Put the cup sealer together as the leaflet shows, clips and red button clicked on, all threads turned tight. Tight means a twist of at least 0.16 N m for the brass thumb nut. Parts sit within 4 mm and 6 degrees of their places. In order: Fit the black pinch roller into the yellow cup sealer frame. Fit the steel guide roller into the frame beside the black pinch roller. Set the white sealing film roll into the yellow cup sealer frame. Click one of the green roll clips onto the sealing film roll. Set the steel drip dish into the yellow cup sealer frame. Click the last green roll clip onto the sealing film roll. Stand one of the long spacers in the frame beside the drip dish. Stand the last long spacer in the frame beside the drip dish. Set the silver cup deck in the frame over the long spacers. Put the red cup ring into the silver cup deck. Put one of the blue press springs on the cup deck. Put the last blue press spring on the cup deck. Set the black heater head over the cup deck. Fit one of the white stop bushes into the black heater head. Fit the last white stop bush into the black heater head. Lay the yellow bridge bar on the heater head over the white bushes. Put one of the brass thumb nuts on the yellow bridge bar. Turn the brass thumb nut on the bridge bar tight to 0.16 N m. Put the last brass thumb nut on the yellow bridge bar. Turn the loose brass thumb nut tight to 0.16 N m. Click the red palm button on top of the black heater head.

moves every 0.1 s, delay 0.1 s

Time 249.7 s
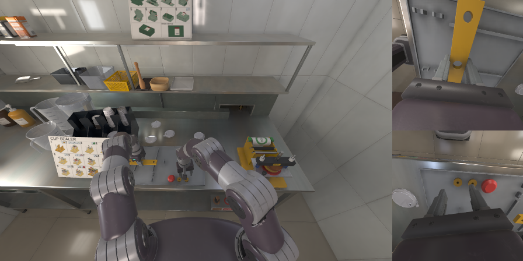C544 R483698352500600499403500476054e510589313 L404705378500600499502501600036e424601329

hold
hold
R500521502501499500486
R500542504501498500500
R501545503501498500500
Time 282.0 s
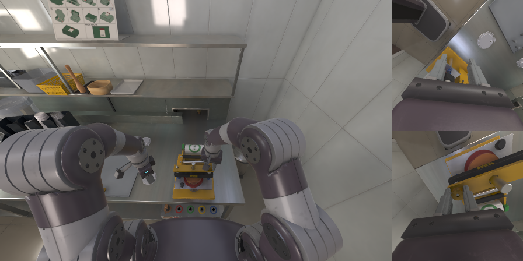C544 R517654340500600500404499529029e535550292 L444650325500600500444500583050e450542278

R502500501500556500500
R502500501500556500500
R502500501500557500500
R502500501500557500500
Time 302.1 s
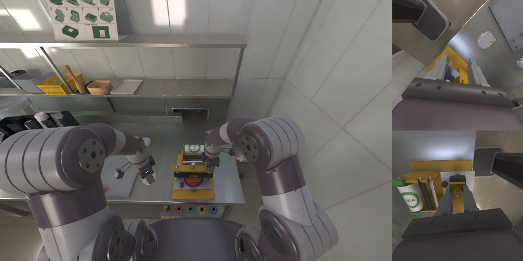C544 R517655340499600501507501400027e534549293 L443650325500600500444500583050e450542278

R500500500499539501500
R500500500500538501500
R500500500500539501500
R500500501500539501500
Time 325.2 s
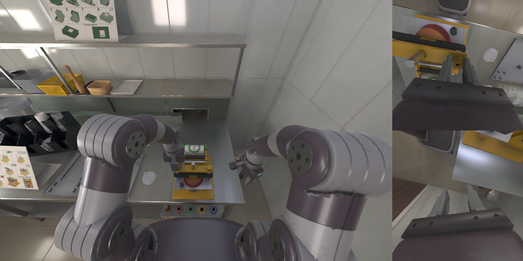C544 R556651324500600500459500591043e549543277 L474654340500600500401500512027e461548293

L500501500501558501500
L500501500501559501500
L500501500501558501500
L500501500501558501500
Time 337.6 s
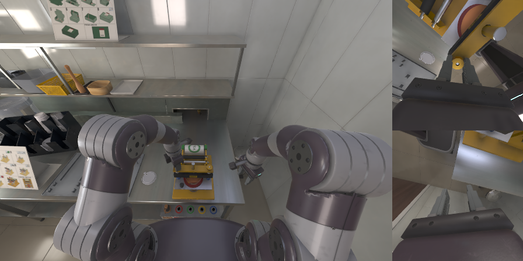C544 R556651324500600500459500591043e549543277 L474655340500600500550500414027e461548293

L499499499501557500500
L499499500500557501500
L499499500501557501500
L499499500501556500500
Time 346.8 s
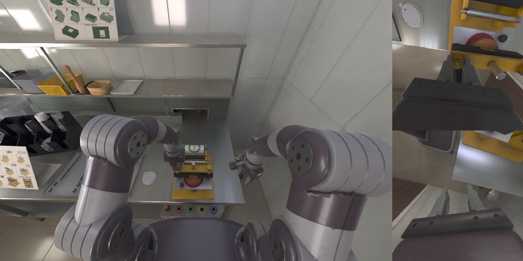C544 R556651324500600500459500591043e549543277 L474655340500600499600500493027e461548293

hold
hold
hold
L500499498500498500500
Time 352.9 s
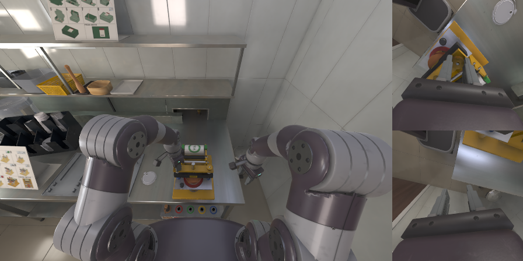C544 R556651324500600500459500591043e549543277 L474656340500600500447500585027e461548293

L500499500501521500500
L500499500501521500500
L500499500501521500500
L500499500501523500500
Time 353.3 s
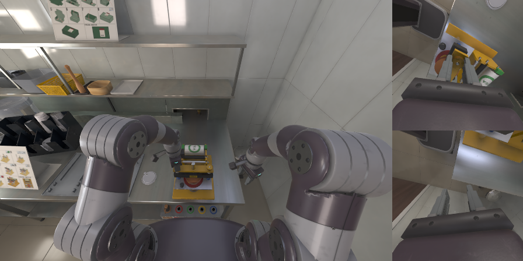C544 R556651324500600500459500591043e549543277 L474656340500600499475501597027e461548293

L500499500501536501500
L500499500501549501500
L500499500501556500500
L500499500501557500500
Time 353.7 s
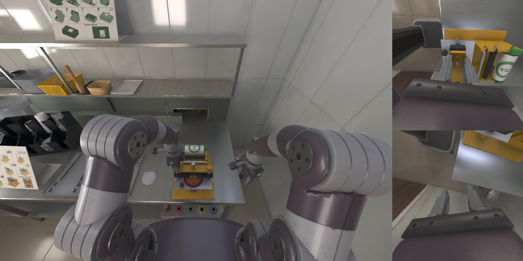C544 R556651324500600500459500591043e549543277 L474656340500600499527501596027e461548293

L500499500501557500500
L500499500501557500500
L500499500501557500500
L500499500501554500500
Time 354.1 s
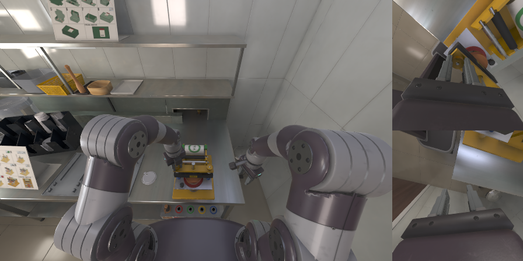C544 R556651324500600500459500591043e549543277 L474656340500600499590500543027e461548293

L500499500501534500500
L500499500501513500500
hold
hold
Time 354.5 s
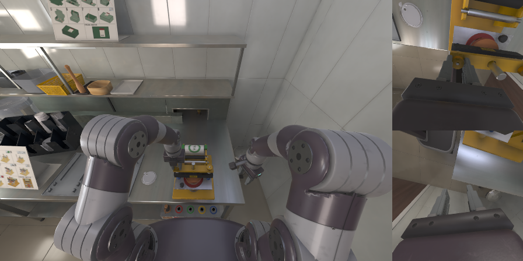C544 R556651324500600500459500591043e549543277 L474656340500600499600500494027e461548293

L500499500501500500511
hold
hold
hold
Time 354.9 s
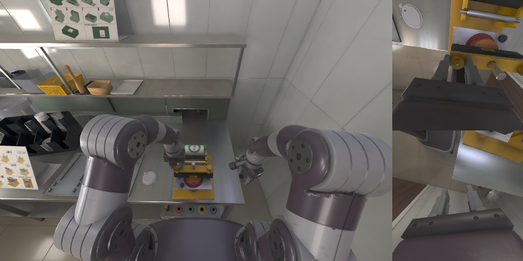C544 R556651324500600500459500591043e549543277 L474656340500600500600500493038e461548293

L499500498500496500500
L499500499500476500500
L500499499500455499500
L500499499500445499500
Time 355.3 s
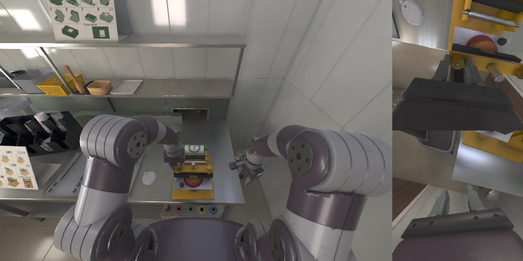C544 R556651324500600500459500591043e549543277 L474656340500600500600500507038e461548293

L500499499500444500500
L500499499500443500500
L500499499500443500500
L499500498500442499500
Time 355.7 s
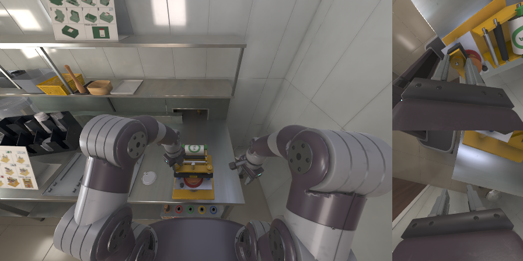C544 R556651324500600500459500591043e549543277 L474656340500600500562500578038e461548293

L499500499500443499500
L500499499500444500500
L500499499499443500500
L500499499500443499500
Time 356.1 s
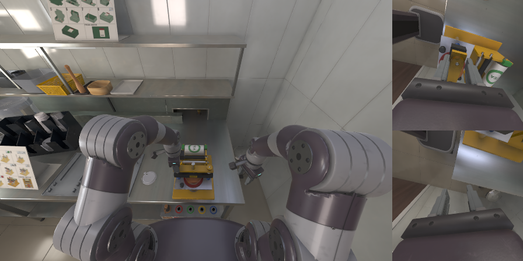C544 R556651324500600500459500591043e549543277 L474656340500600501493500600038e461548293

L499499499500444499500
L499499499500443499500
L500499499500443500500
L500500499499443500500
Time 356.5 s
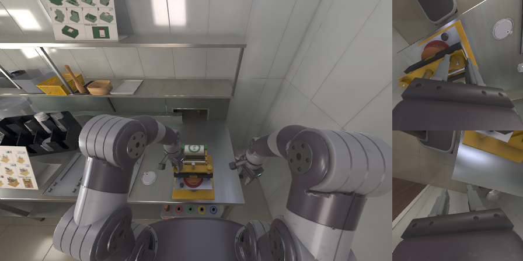C544 R556651324500600500459500591043e549543277 L474656340500600501415500552038e461548293

L500500499500442499500
L500499499500442499500
L500499499500444499500
L499499499500444500500
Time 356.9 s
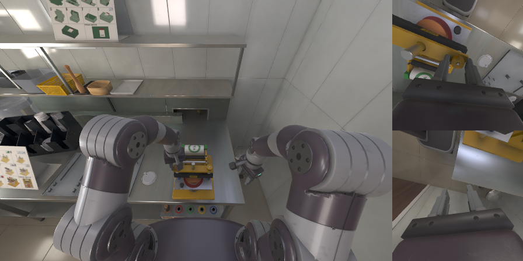C544 R556651324500600500459500591043e549543277 L474656340500600500405500470038e461548293

L499499498500443500500
L500499499500443499500
L500500499500443499500
L500500499500444499500
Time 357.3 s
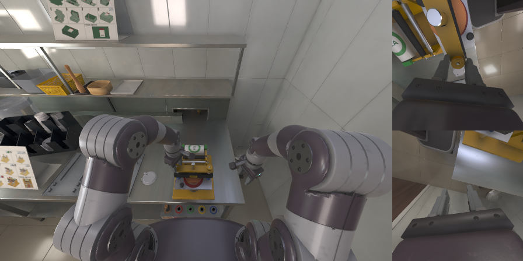C544 R556651324500600500459500591043e549543277 L474656340500600500459500409038e461548293

L500499499500443500500
L499499499500443500500
L499499499500447500462
L500499499500467499500
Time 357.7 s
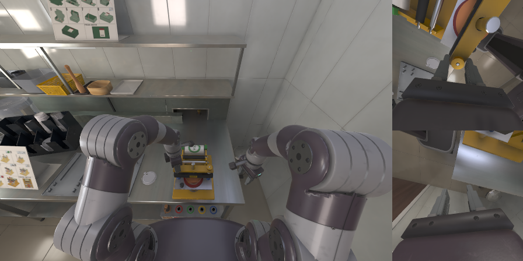C544 R556651324500600500459500591043e549543277 L474656340500600500541500409038e461548293

L500499499500488500500
hold
hold
hold
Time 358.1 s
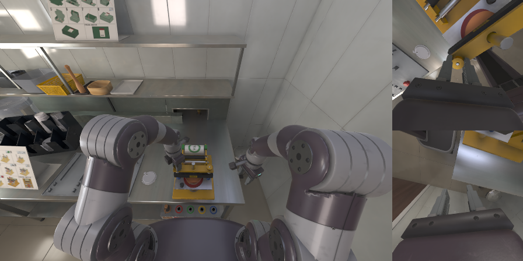C544 R556651324500600500459500591043e549543277 L474656340500600500566500425027e461548293

L500499500501523500500
L500500500501545500500
L500500500501553500500
L500500500501553500500
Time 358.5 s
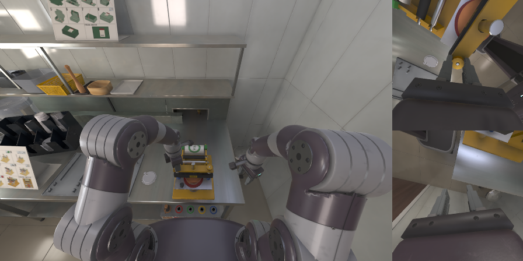C544 R556651324500600500459500591043e549543277 L474656340500600500529500404027e461548293

L500500500501554500500
L500500500501554500500
L500500500501554500500
L500500500501553500500
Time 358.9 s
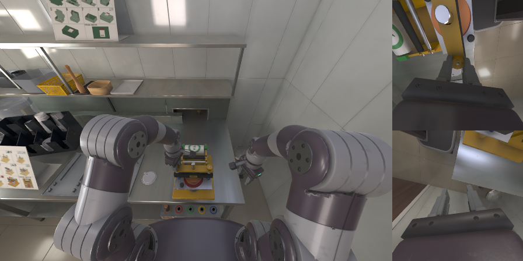C544 R556651324500600500459500591043e549543277 L474656340500600500452500412027e461548293

L500500500501548500500
L500500500501542500500
L500500500501538500500
L500500500501537500500
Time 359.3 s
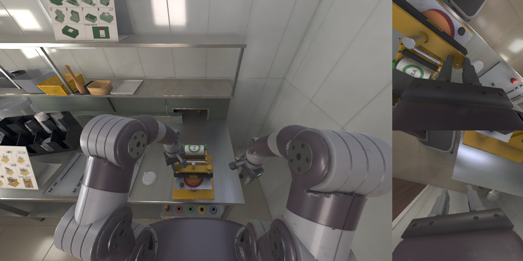C544 R556651324500600500459500591043e549543277 L474656340500600499407500462027e461548293

L500500500501538500500
L500500500501538500500
L500500500501538500500
L500500500501537500500
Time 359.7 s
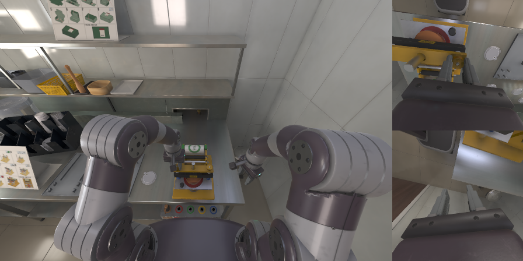C544 R556651324500600500459500591043e549543277 L474656340500600499401500516027e461549293

L500499499500487500500
hold
hold
hold
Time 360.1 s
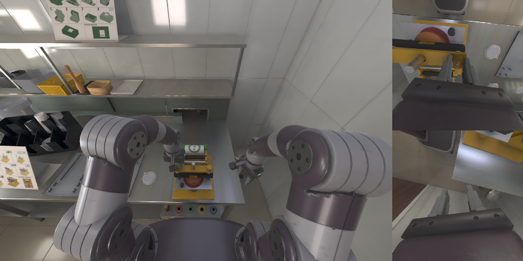C544 R556651324500600500459500591043e549543277 L474656340500600500401500512027e461548293

hold
L500499499500505500500
L500499499500510500500
L500499499500509500500
hold
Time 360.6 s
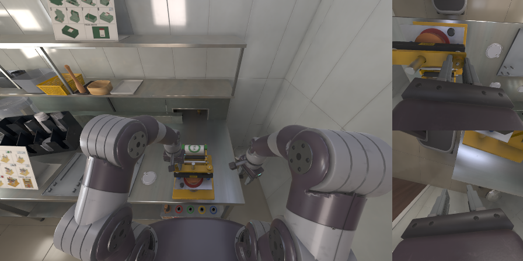C544 R556651324500600500459500591043e549543277 L474656340500600499402500518027e461548293

hold
L500499499500513500500
L500499499500525500500
L500499499500529500500
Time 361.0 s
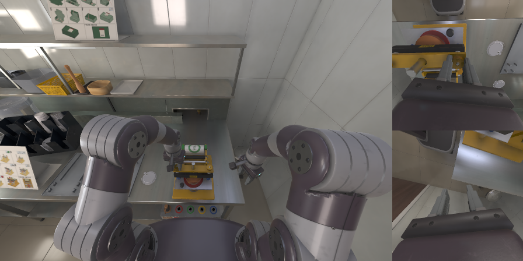C544 R556651324500600500459500591043e549543277 L474656340500600499404500527027e461548293

L500499499500528500500
L500499499500519500500
hold
hold
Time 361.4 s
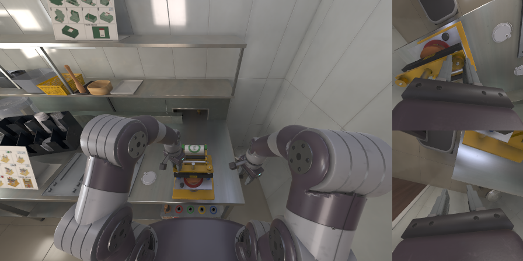C544 R556651324500600500459500591043e549543277 L474656340500600499418500558028e461548293

L500499499500502500515
hold
hold
hold
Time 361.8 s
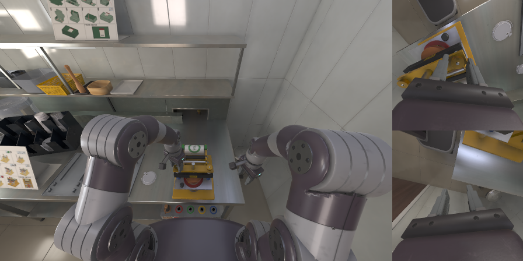C544 R556651324500600500459500591043e549543277 L474656340500600499420500559043e461548293

L499497499
L499484499
L496473498500498500500
L479478496500491500500
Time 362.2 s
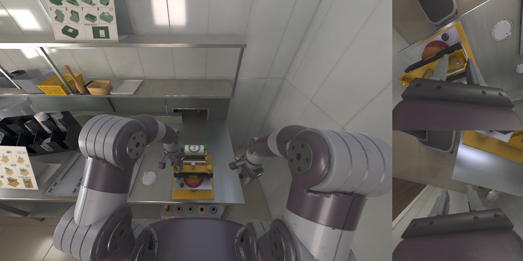C544 R556651324500600500459500591043e549543277 L474653340500600499420500560043e461547292

L460491495500483500533
L447505494500478500500
L442513494500476500500
L441513493500474501500
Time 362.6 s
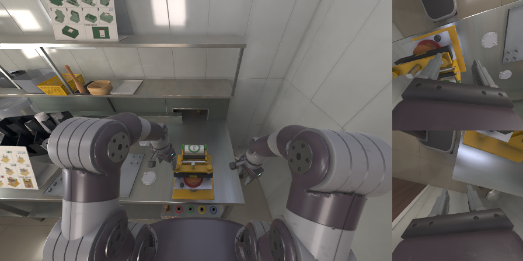C544 R556651324500600500459500591043e549543277 L462648339500600500411500546072e454545287

L441510491500472501500
L442506488500469501500
L443502485500467501500
L444500480500467502500
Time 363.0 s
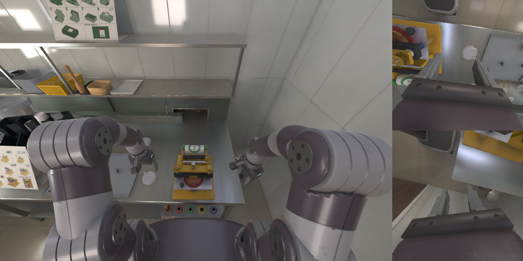C544 R556651324500600500459500591043e549543277 L438653336501600500400501508076e445546288

L445500477500467502500
L448504478500469501500
L447509481499472501500
L448518492499480502500
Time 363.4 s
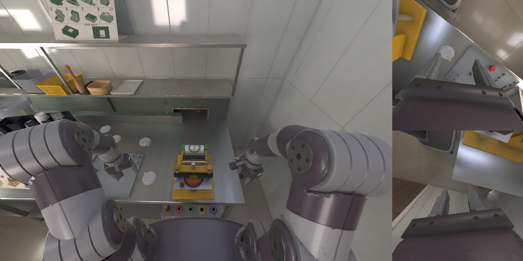C544 R556651324500600500459500591043e549543277 L412654327501600500410501456076e437546285

L448527502499487502500
L448531507500490501500
L447533508500490501500
L447532508500490502500
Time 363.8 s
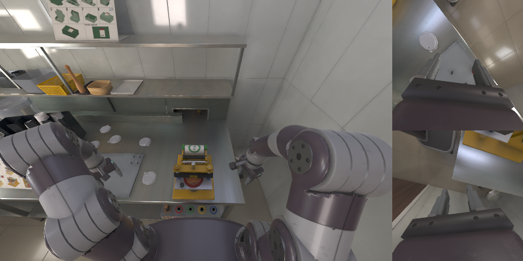C544 R556651324500600500459500591043e549543277 L391663327501600500423501437076e422555293

L449531508500491502500
L449531508501491501500
L449532507501491501500
L448533508501490502500
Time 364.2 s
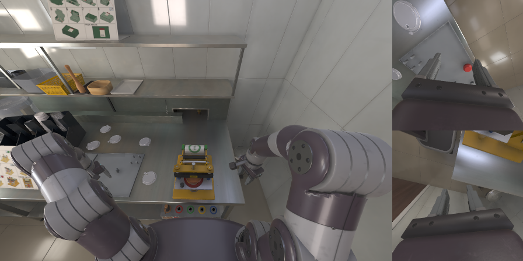C544 R556651324500600500459500591043e549543277 L369677331501600499432500426076e406570299

L449532508500490502500
L449532508500491502500
L452530507501491501500
L468521504501494501500
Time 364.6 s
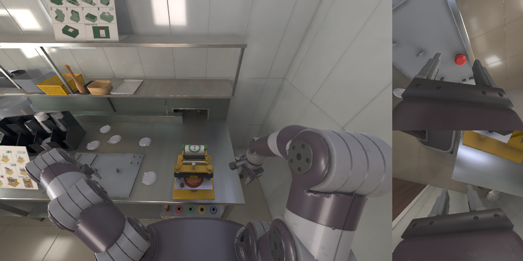C544 R556651324500600500459500591043e550543277 L347691334501600499443500418076e392592303

L486509502501497502500
L496502500
hold
hold
